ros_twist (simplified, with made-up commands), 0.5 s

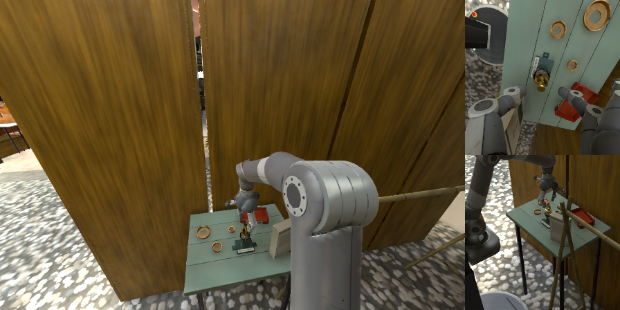R 558 -1 176, 0 0 -100, 97 25 0, 61, tips 0 -43 176, 30 124 157, 0 41 178, -30 124 157. Base. Camera 31 143 776, 90 -14 -42, -15 -99 0

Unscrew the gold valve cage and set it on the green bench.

twist: {linear: {x: -0.004, y: -0.001, z: -0.062}, angular: {x: 0.00, y: -0.01, z: -1.87}}
gripper: {position: 0.061}
thumb: {thumb_x: 0.000, thumb_y: 0.000, thumb_z: 0.000}
index: {index_x: 0.000, index_y: 0.000, index_z: 0.000}
middle: {middle_x: 0.000, middle_y: 0.000, middle_z: 0.000}
ring: {ring_x: 0.000, ring_y: 0.000, ring_z: 0.000}
cmd_vel: {linear: {x: 0.000, y: 0.000}, angular: {z: 0.000}}
